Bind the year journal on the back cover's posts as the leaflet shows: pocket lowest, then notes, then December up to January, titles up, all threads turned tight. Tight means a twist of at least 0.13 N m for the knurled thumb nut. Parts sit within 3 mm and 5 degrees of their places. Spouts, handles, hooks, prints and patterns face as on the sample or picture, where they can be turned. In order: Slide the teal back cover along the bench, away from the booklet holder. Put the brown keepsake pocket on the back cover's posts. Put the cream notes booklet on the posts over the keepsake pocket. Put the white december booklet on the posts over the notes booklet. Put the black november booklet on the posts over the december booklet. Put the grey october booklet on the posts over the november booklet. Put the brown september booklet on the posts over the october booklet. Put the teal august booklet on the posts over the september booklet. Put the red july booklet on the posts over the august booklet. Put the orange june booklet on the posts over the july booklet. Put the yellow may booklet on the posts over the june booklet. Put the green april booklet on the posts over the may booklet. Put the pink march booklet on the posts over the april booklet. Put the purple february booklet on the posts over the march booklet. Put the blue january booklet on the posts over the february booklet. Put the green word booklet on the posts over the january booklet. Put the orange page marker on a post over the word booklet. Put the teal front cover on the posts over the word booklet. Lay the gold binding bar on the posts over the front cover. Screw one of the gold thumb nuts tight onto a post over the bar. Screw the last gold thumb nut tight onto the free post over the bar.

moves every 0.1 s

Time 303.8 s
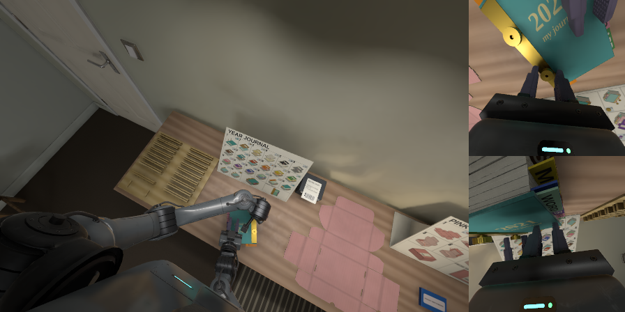C568 R499725261516556581402500520024e529645158 L523725268500600500427500569034e439648256 E529568

L500500500501443500500
L501500500501443500500
L501500499501457500500
L500500500501480500500
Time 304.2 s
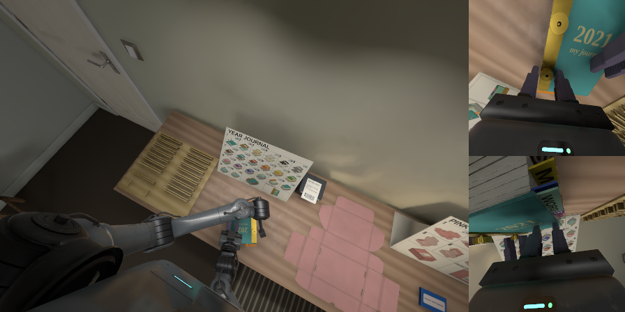C568 R499725261516556581402500520024e529645158 L523725268499600500400499496034e438649248 E529568

L499500500500495499500
hold
hold
L501500500500501500495
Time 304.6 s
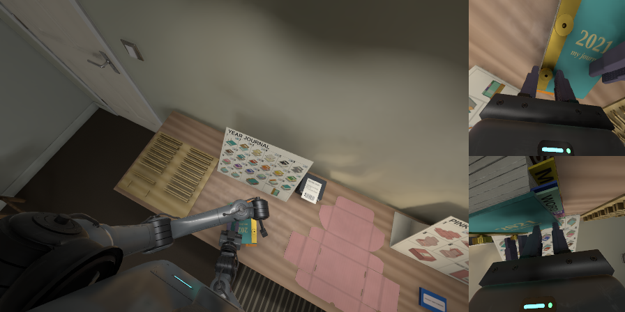C568 R499725261516556581402500520024e529645158 L523725268500600500400500491034e437649248 E529568

hold
hold
hold
hold
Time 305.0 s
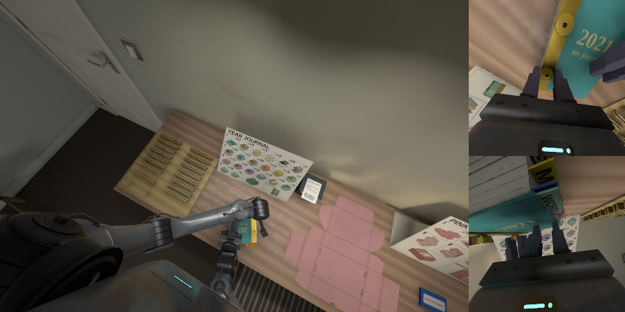C568 R499725261516556581402500520024e529645158 L523725268500600500400500492029e437649248 E529568

L500500499500500500495
hold
L500500499500500500495
hold
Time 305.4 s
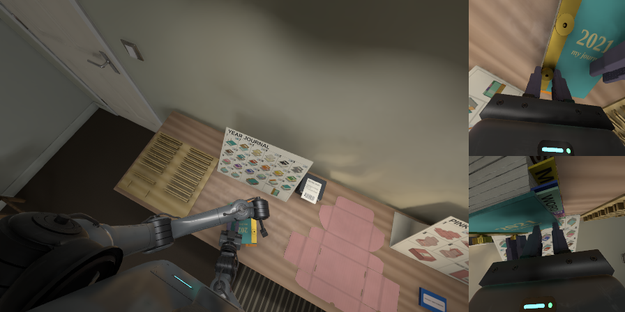C568 R499725261516556581402500520024e529645158 L523725268500600500400500492024e437649248 E529568

hold
L500500499500512500500
L500500499500534500500
L500500499500549500500
